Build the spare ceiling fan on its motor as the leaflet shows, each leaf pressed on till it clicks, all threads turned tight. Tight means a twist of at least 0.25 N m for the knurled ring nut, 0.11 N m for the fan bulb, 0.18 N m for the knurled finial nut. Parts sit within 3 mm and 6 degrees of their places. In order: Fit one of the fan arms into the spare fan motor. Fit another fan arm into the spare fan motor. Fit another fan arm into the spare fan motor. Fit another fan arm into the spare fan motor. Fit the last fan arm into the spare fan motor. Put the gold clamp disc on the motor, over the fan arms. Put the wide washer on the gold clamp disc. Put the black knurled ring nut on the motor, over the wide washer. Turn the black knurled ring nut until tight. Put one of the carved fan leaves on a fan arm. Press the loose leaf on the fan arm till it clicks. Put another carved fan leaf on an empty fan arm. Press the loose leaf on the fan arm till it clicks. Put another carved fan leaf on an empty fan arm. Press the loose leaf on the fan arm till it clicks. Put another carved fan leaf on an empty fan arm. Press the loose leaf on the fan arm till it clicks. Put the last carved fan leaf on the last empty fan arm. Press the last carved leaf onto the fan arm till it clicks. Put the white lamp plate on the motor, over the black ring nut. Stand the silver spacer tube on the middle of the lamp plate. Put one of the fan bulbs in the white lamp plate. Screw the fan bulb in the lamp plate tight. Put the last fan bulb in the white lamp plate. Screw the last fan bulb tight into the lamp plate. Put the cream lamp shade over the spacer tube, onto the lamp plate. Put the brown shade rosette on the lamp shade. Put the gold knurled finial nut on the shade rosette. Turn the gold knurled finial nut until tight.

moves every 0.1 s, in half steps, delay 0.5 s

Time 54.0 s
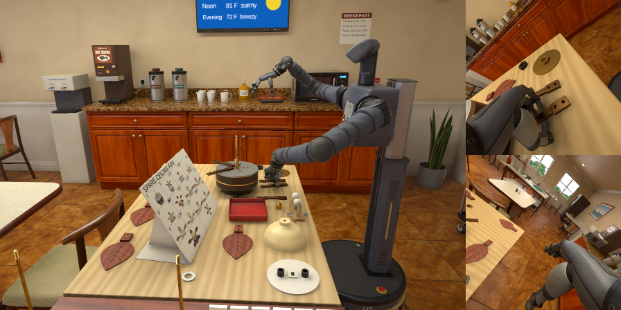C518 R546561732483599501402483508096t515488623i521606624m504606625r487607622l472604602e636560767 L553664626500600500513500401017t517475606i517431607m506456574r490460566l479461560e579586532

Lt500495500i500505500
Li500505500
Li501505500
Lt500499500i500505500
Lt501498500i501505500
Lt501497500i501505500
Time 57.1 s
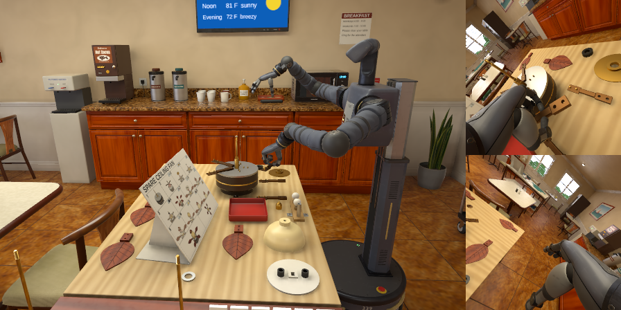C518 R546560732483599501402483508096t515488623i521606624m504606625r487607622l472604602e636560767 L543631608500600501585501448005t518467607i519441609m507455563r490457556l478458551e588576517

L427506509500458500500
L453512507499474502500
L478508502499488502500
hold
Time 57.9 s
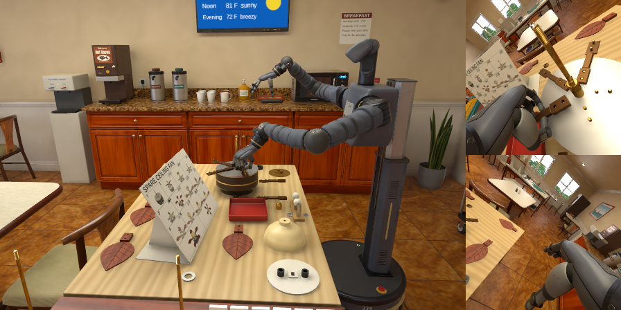C518 R546561732483599501402483508096t515488623i521606624m504606625r487607622l472604602e636560767 L509633601500600501598500521005t518467607i519441609m507455563r490457556l478458551e575579535

L502510501500490500500
L500508500
hold
hold
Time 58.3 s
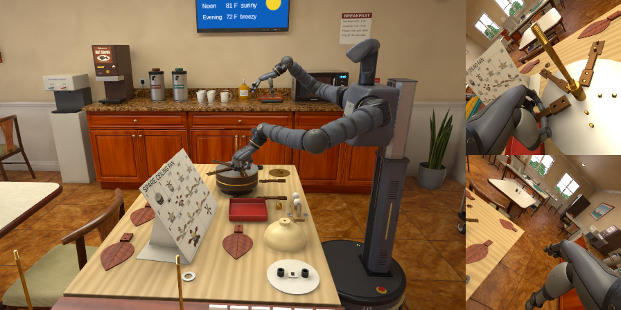C518 R546561732483599501402483508096t515488623i521606624m504606625r487607622l472604602e636560767 L508634600500600500597500523005t518467607i519441609m507455563r490457556l478458551e575579536

hold
L503500499
L503502499
L501504498
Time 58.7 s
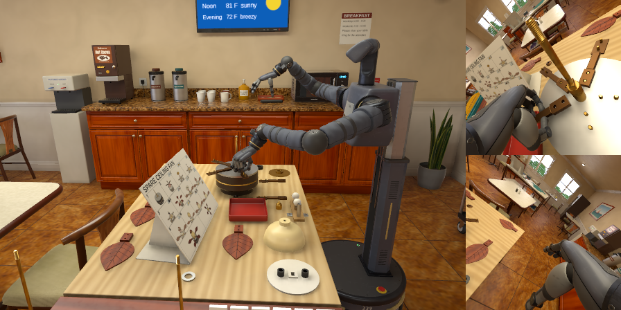C518 R546561732483599501402483508096t515488623i521606624m504606625r487607622l472604602e636560767 L508635601500600500596500527005t518467607i519441609m507455563r490457556l478458551e575580537

L501506498
L501508498
L500508500
L500506500
hold
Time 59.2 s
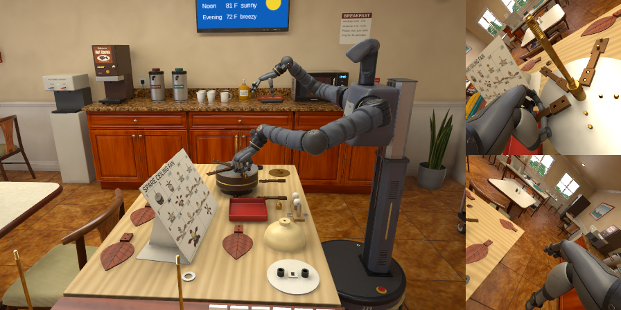C518 R546561732483599501402483508096t515488623i521606624m504606625r487607622l472604602e636560767 L509636600500600500596500527005t518467607i519441609m507455563r490457556l478458551e575580537

L500500500t502494497i501508495
hold
hold
Lt500497499i500504498
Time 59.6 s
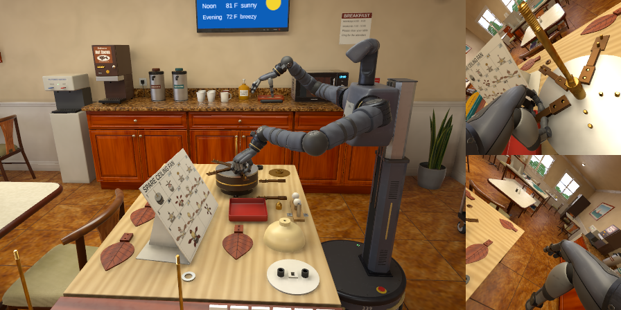C518 R546561732483599501402483508096t515488623i521606624m504606625r487607622l472604602e636560767 L509637600500600500596500527005t518467607i519441609m507455563r490457556l478458551e575581537

L500498500t499500500i500500501
L500496500t500502500i500498500
L501494498t500503500i500497500
L508480498500504500500t500504501i500496499
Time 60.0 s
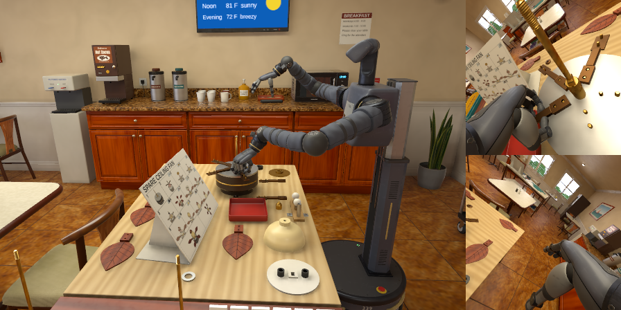C518 R546561732483599501402483508096t515488623i521606624m504606625r487607622l472604602e636560767 L509638600500600500596500527005t518468607i519441608m507455563r490457556l478458551e575582537

L518468496500512500500t499507500i499492500m500501503r500501502l500501501
L533474493500530500500t499504499i499493499m500501506r501503503l500501503
L547490489500548500500m500502507r500502506e535482439
L554498484500556500500i499499499m500500506r500501504l501501505
L556500484501558498500m500500505r500500503
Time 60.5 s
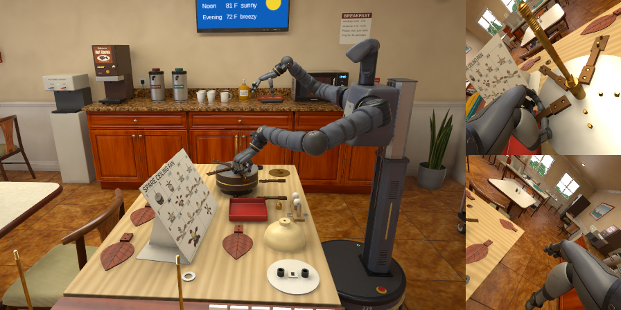C518 R546561732483599501402483508096t515488623i521606624m504606625r487607622l472604602e636560767 L509637600500600500596500527008t518470607i519439609m507455563r490457556l478458551e575581537

L557502487501558498500r500500502l500500503
L554500488500558500500r500500502l500500502
L555500486500558500500r500500502
L555502486501558498500r500500502
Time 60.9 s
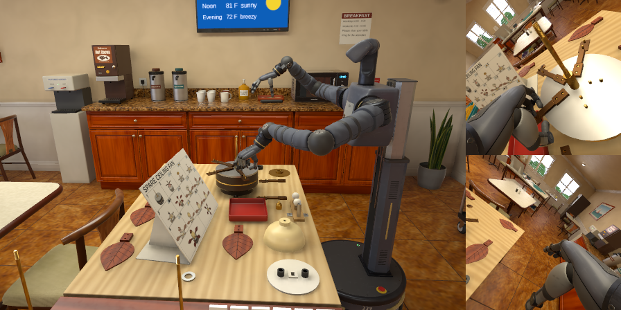C518 R546561732483599501402483508096t515488623i521606624m504606625r487607622l472604602e636560767 L515632599499600500600501506016t517475606i518431608m507457569r490460559l478459553e579578529

L555504486501558498500r500500502l501500501
L552510487501558498500
L545524488500558500500l500501501e524490481
L537536490500558500500
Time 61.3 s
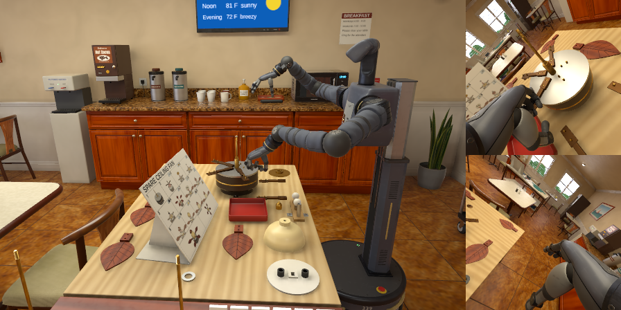C518 R546561732483599501402483508096t515488623i521606624m504606625r487607622l472604602e636560767 L527632596499600500593501463016t517475606i517431607m507457574r490460563l478460558e589575516

L524546493501558498500
L515554497499560497500
L507556499500560500500
L503554499500556500500
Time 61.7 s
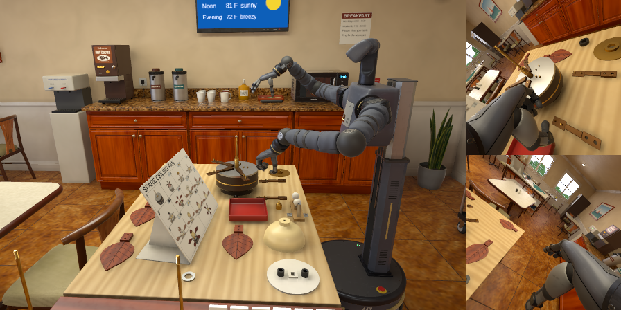C518 R546561732483599501402483508096t515488623i521606624m504606625r487607622l472604602e636560767 L539633593500600500569500427016t517475606i517431607m507457574r490460566l479460559e598573508

L500544500500546500500
L500530500500534500500
L500516500500518500500
hold
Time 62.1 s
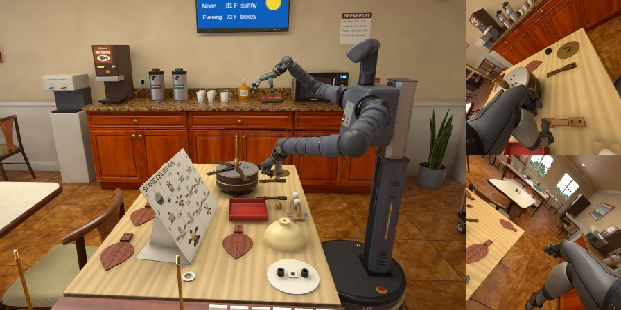C518 R546560732483599501402483508096t515488623i521606624m504606625r487607622l472604602e636560767 L545643591500600500531500405016t517475606i517431607m507457574r490460566l478461560e598575508

hold
hold
L501514498
L501530498
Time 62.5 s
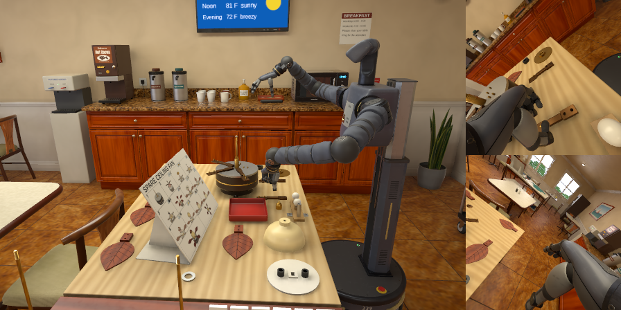C518 R546561732483599501402483508096t515488623i521606624m504606625r487607622l472604602e636560767 L545652591500600500497500400016t517475606i517431607m507457574r490460566l478461560e594581513

L501544498
L499548497499500502500e495512509
L501542498e495512509
L500528500
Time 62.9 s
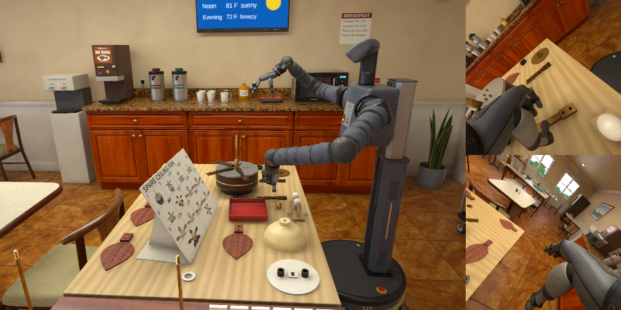C518 R546561732483599501402483508096t515488623i521606624m504606625r487607622l472604602e636560767 L545653591500600500495500400016t517475606i517431607m507457574r490460566l478461560e593581514

L502516501
L500504500
hold
hold
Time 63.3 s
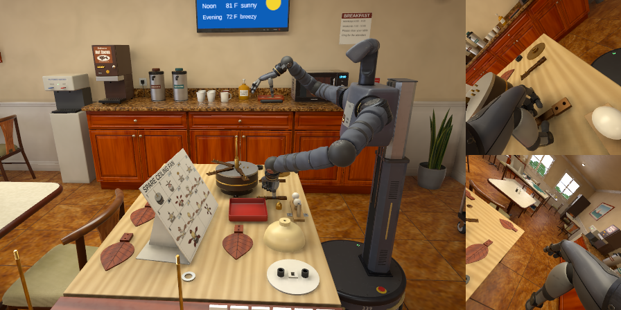C518 R546561732483599501402483508096t515488623i521606624m504606625r487607622l472604602e636560767 L545662591500600500495500400016t517475606i517431607m507457574r490460566l478461560e593584515

Lt501495500i501505500
hold
Lt500496500i500505500
Li500505500
Lt500499500
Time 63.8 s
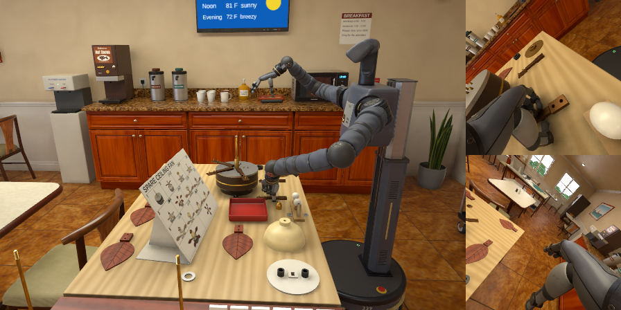C518 R546561732483599501402483508096t515488623i521606624m504606625r487607622l472604602e636560767 L545665591500600500495500400016t517475606i517431607m507457574r490460566l478461560e593586516

Lt500498500i501505500
Lt500497500i500505500
Lt500496500i500499500
Lt500499499i500502499
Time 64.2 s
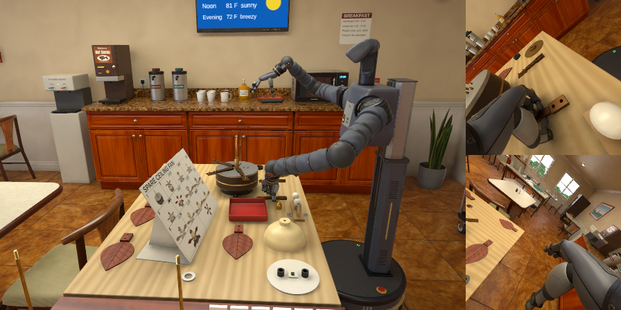C518 R546561732483599501402483508096t515488623i521606624m504606625r487607622l472604602e636560767 L545665591500600500495500400009t518470606i518436607m507457574r490460566l478461560e593586516

Lt501496497i501505497m500500498r500499498l501499498
Lt501495497i502508496m500500497r500500497
Lm500500497r500500497l501499497
Lt500494497m500500497r500500497
Lm500500497r500500497l500500498
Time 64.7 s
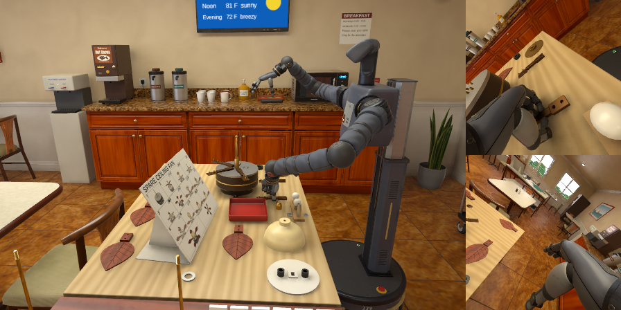C518 R546561732483599501402483508096t515488623i521606624m504606625r487607622l472604602e636560767 L545665591500600500495500400005t517468607i518440608m507457574r490460566l478461560e593586516

Li501508496m500500497r500500497l500500498
hold
Lm500500497r500499497l500499498
L500486500500496500500
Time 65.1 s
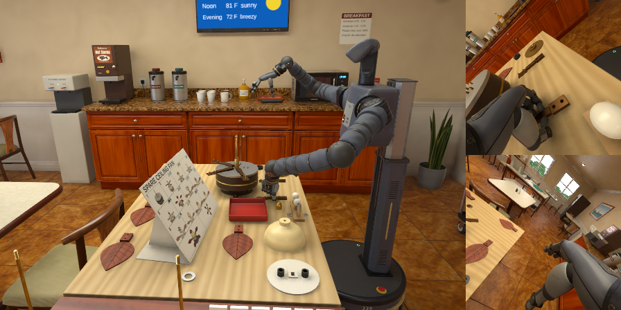C518 R546561732483599501402483508096t515488623i521606624m504606625r487607622l472604602e636560767 L545665591500600500495500400004t518468606i519441608m507457571r490460563l479460557e593586516

L500460500500492500500t500494497m500500497r500499498l500499498
L500436500500478500500
L500422500500460500500m500499498r500499498l500499498
L501416503500448500500
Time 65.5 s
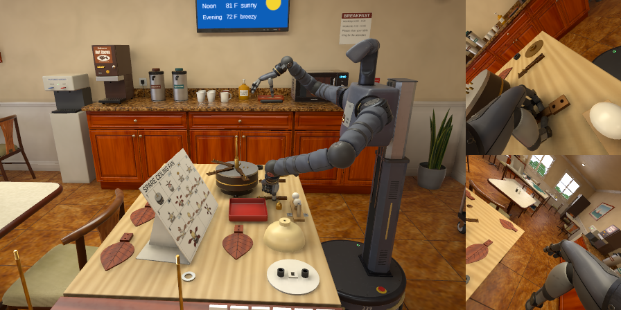C518 R546561732483599501402483508096t515488623i521606624m504606625r487607622l472604602e636560767 L545665591500600500495500400004t518467606i519441608m507456567r490460560l479460554e593586516

L503416504500444500500e526450468
L504418505500442500500r499499500e522456476
L503418506501442498500e519466481
L504418509501444498500e509474491
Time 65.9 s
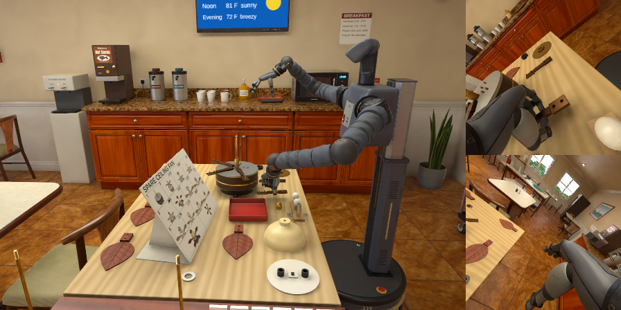C518 R546561732483599501402483508096t515488623i521606624m504606625r487607622l472604602e636560767 L545656591500600500507500400004t518467606i519440608m507456564r490459557l478459552e594582513

L507418513500444500500e502480496
L508420515500442500500e492482502
L510422519500442500500e477478513
L513424527500442500500
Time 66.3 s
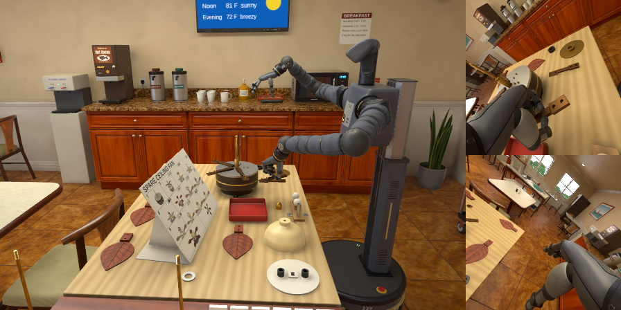C518 R546561732483599501402483508096t515488623i521606624m504606625r487607622l472604602e636560767 L546637592499600499547500412004t518467606i519441608m507455563r490458556l478458551e600572507

L516428534501442498500
L524440544501442498500
L531458557498444499500
L534476568498444499500
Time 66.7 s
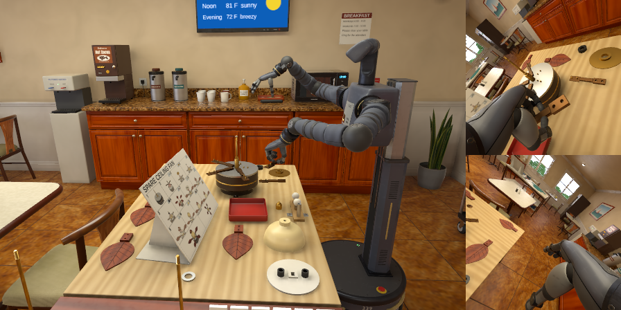C518 R546560732483599501402483508096t515488623i521606624m504606625r487607622l472604602e636560767 L547620594500600500579500439004t518467606i519440608m507455563r490458556l478458551e601568506

L534490577499444497500e408480630
L516500576499444497500e423458636
L487502570498442499500e444436631
L459500551498442499500e468430607
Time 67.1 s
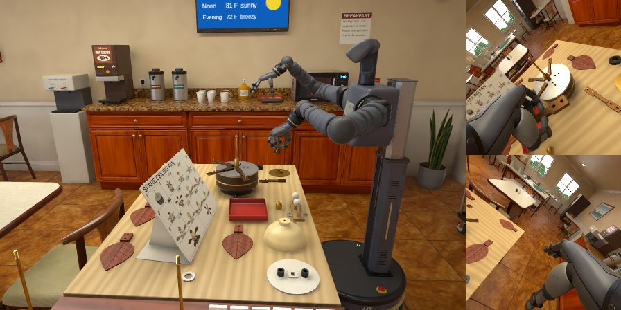C518 R546560732483599501402483508096t515488623i521606624m504606625r487607622l472604602e636560767 L552606602499600500598501478004t518467606i519440608m507455563r490458556l478458551e590563514

L438500523499444497500e488432573
L422502502501444498500e499438554
L419506491502444501500e501448548
L425520487499444502500e496478550
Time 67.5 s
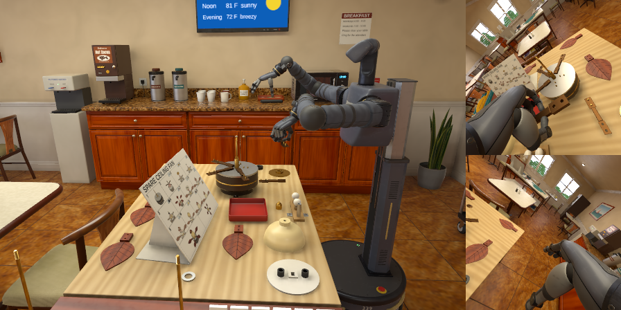C518 R546560732483599501402483508096t515488623i521606624m504606625r487607622l472604602e636560767 L556604618500600500598500520004t518467606i519441608m507455563r490458556l478458551e571558539

L435538490500444500500e493498555
L446556494500444500500e489522555
L460566494499444502500e486544552
L475574496499444502500e486562547
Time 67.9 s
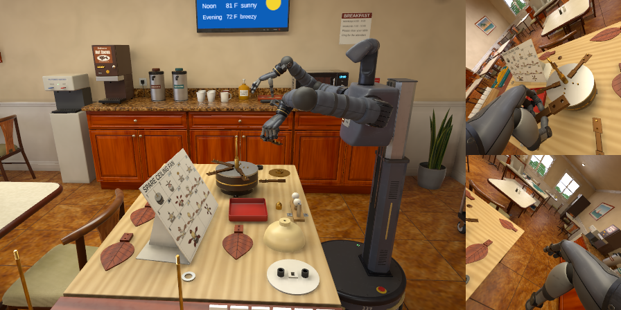C518 R546561732483599501402483508096t515488623i521606624m504606625r487607622l472604602e636560767 L542604622501600500581499559004t518467606i519441608m507455563r490458556l478458551e567543557

L486578497502444501500e489564546
L492572498502452501500
L496558498499468502500
L500538500499482502500
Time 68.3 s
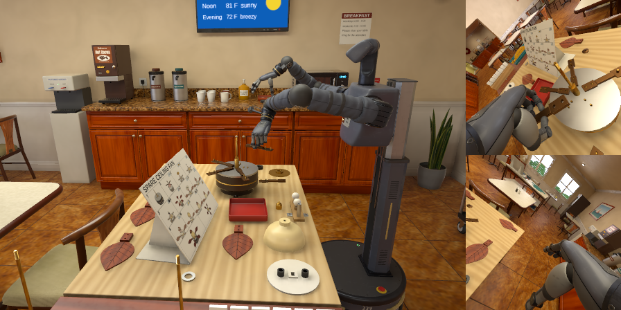C518 R546561732483599501402483508096t515488623i521606624m504606625r487607622l472604602e636560767 L528614621501600500549500587004t518467606i519441608m507455563r490458556l478458551e566542569

hold
L501502498
hold
hold
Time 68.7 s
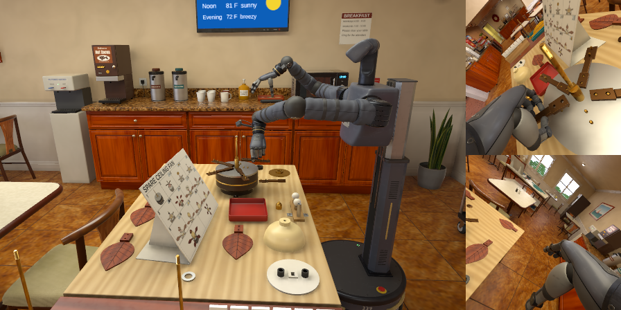C518 R546561732483599501402483508096t515488623i521606624m504606625r487607622l472604602e636560767 L525630620500600500513500599004t518467606i519441608m507455563r490458556l478458551e564555578

L503504499
L503508499
hold
L501502498
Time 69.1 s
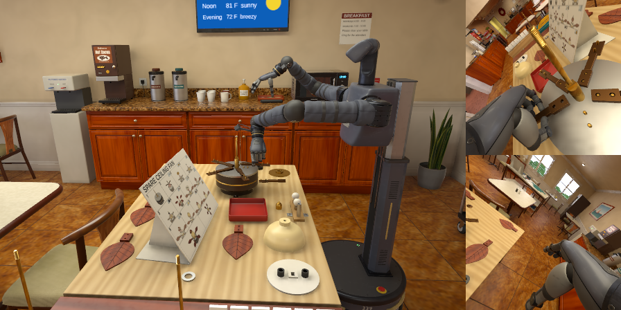C518 R546561732483599501402483508096t515488623i521606624m504606625r487607622l472604602e636560767 L525633620500600500508500600004t518467606i519441608m507455563r490458556l478458551e564559580

hold
hold
L500500500
L500502500
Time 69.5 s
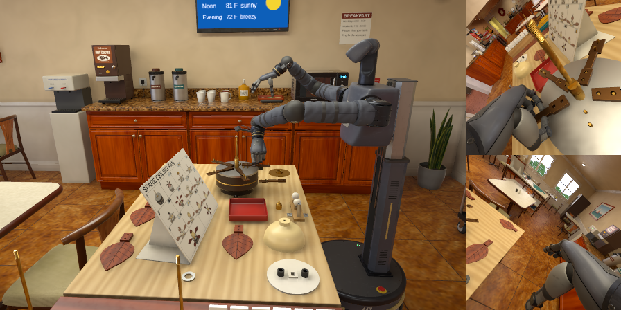C518 R546561732483599501402483508096t515488623i521606624m504606625r487607622l472604602e636560767 L526635620500600500508500600004t518467606i519441608m507455563r490458556l478458551e564560580

L500506500
L500508500
L500508500
L500508500
L500506500
hold
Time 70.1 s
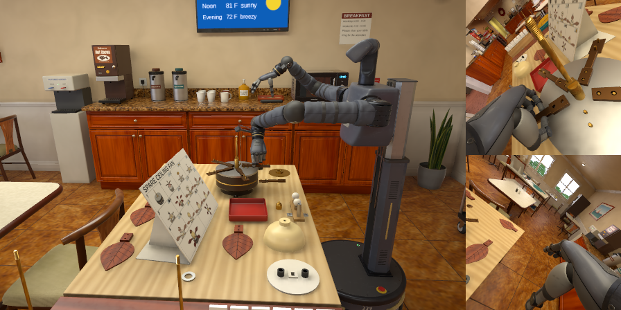C518 R546561732483599501402483508096t515488623i521606624m504606625r487607622l472604602e636560767 L526635620500600500508500600004t518467606i519441608m507455563r490458556l478458551e564560580

hold
hold
Rm500499500
Ri498500500m500485500r500492501l500499501
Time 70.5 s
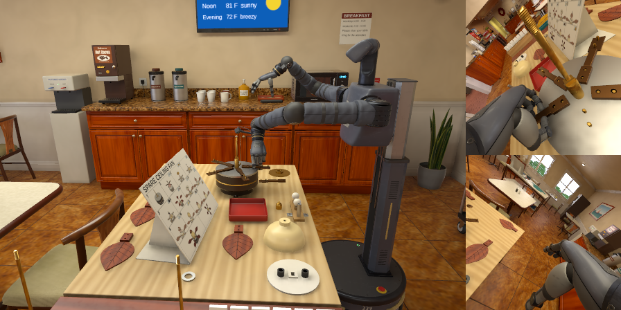C518 R546561732483599501402483508096t515488623i521606624m504606625r487607622l472604602e636560767 L526637620500600500508500600004t518467606i519441608m507455563r490458556l478458551e564561580

Ri496500500m500453485r500462496l502480507
Ri495500500m501446465r502438471l505448498
Rm502461454r502449450l507439471
Ri498500500m502484466r503477453l505462452
Rl502489465
Rl500501484
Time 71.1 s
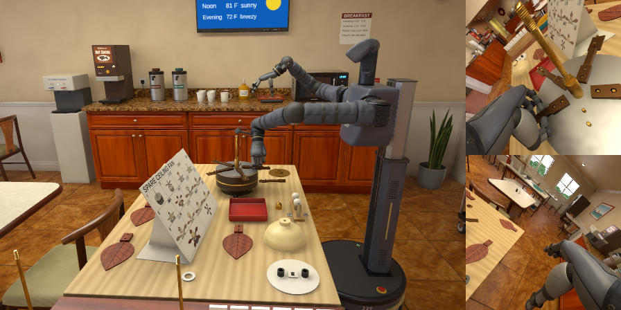C518 R546561732483599501402483508096t515488623i521606624m504602625r488605622l472604602e636560767 L526637620500600500508500600004t518467606i519441608m507455563r490458556l478458551e564562580

Rr500500498
R501510489500494500500t500508501i500492501r500500499l500500497 Lt500497499i500505498
R503532470501484498500t500512502i500489502 Lt499500500i500501500
R503554447499474497500t500513501i500487501 Lt500502500i500498500
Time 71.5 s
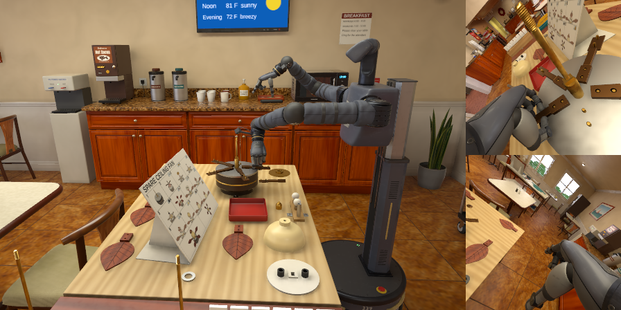C518 R546561732483599501402483508072t515488623i516604624m506545579r490540575l479538576e636560767 L526637620500600500508500600004t518467606i519441608m507455563r490458556l478458551e564562580

R504570429500464496500t500511497i500487492 L500496500t500503501i500497500
R507580420500460496500t500510491i500489488 L500482496500502500500t500504500i500496499
R506584417500458496500t501512483i501489484 L501458489500506500500t499507500i499492499m500501503r500501502l500501501
R506584417500458496500t500509486i501490490 L503436470498518499500t499505499m500500506r501503503l501502505
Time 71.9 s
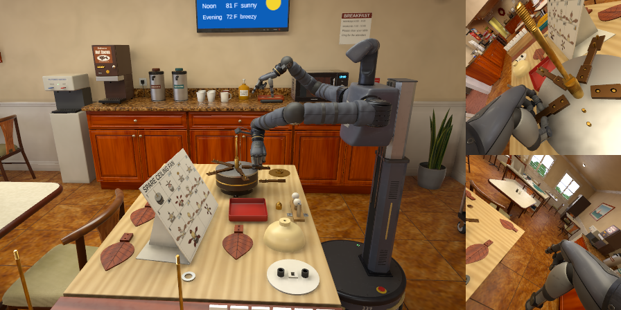C518 R546561731483599501402483506068t515490624i515603625m506543575r490540567l479539560e636560767 L526637620500600500508500600004t518467606i519440608m507455563r490458556l478458551e564562580

R506584417500458496500t500511491i501490495 L506420442496538500500i499496500m500500506r500501506l500501503e507426427
R506582417502458496500t500506498i499501500 L507412422495550502500m500500506r500501504l501502503
R506582417502458496500t501507498i501494498m500500498r500500498l501500499 L508412416495554502500m500501505l501502503
R506582417502458496500t501501499i501496499m500501500r500500499l501500500e458530482 L507414415495554502500r500500502
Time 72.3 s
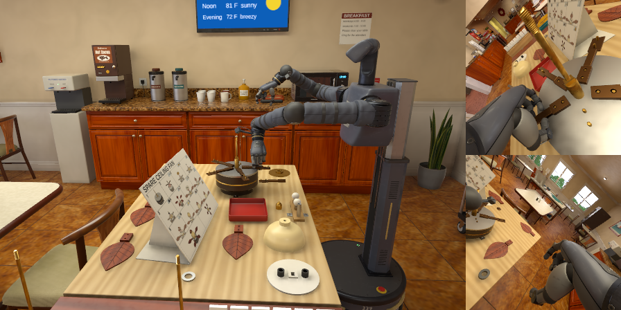C518 R547576717486599498403486482041t515507621i515583618m506543575r490540566l478539560e637563767 L526636620500600500509500600009t518471607i518437608m507455563r490458556l478458551e563561579

R506582417502458496500t501502499 L507416415495554502500m500500502r500500502
R505582419502460496500t500501500m500500501r500500501l500500501 L508416413495554502500r500500502l500500502
R506584417504460497500i500498500 L509416412494552503500r500500502e579462381
R506582417503458499500t500509497i501490496m500500497r500500498l500501498 L509416412495552504500r500500502e593474382
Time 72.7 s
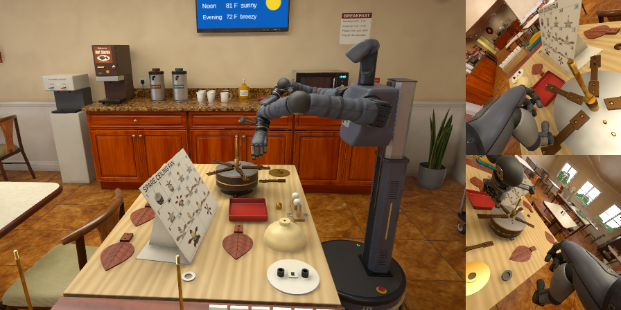C518 R548594699491599495413490452023t516520607i516573608m506543575r490540566l478539560e631569765 L526620609499600498533503594017t517475606i517431608m507456570r490460562l478460555e565546564

R506582417503458499500t500501500i500501500m500500499r499500500l500501500 L509418412495554504500l500499501e601498382
R508582418504460497500m500500501l500500501 L509418412497554505500e609518388
R506584417504458497500i499505502r500500501 L509418412497554505500
R505582419504458500500 L509418412497554505500
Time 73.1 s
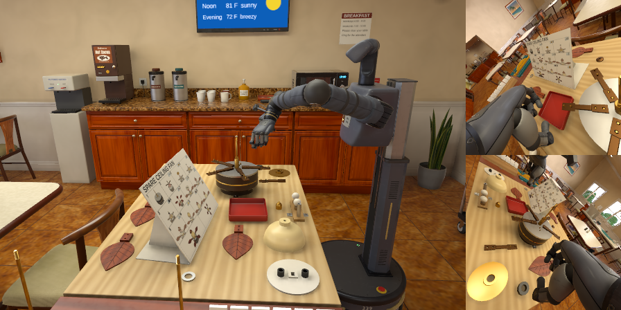C518 R549612681496600495432493427018t517523606i517569607m506544574r490540566l479539559e621577760 L528601590495600495568507573017t517475606i517431608m507457574r490460564l479462558e577534538

R506582417504460500500 L509418412497554505500
R505572428503464499500 L507426420499548506500
R505558444502472501500 L504442437500538504500
R502536467502482501500 L504464463499524502500
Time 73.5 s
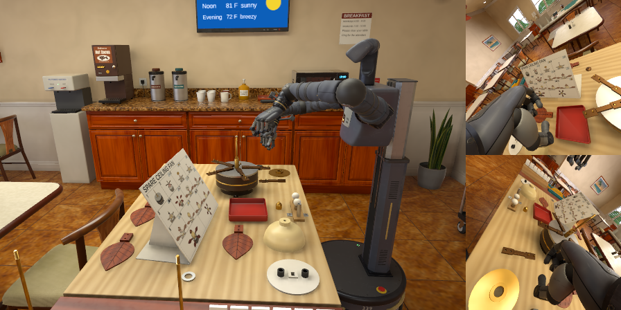C518 R551631663499600496458496410015t517526606i517568607m506544574r490540566l479539559e609587750 L529583571489599495591512541017t517475606i517431608m507456574r490460566l478461560e599533513

R502516488 L502484488
hold
hold
L500502500500502500500
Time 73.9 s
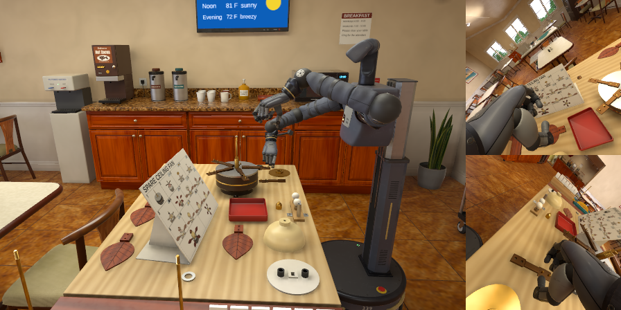C518 R552648646501600499487499401017t517525606i517569607m506544575r490540566l479539560e598597735 L531565552484599500599516503017t517475606i517431608m507456574r490460566l478461560e619543499

hold
hold
hold
R499512502
